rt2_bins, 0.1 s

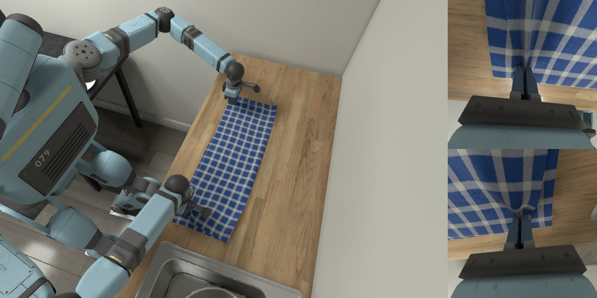R 521 0 21, 0 0 -100, -2 -100 0, 3. L 530 547 20, 0 0 -100, -2 -100 0, 3. Camera 749 -289 944, -16 52 -84, 95 32 2

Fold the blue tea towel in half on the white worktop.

0 128 128 125 128 128 128 242 128 128 126 128 128 128 240
